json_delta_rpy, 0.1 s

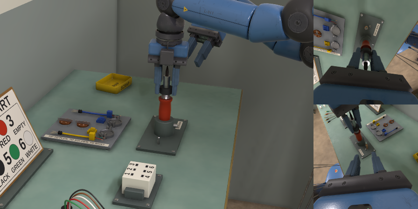R 384 -369 165, 59 49 -64, 65 -76 1, 36. L 492 -235 134, 0 0 -100, -93 36 0, 32. Base. Camera 816 876 593, -24 -88 -40, -97 24 5

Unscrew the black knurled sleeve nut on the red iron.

{"left": {"position": {"x": -0.1, "y": -0.9, "z": 0.1}, "rotation": {"roll": 0.1, "pitch": 0.5, "yaw": 11.4}, "grip": 0.00}}
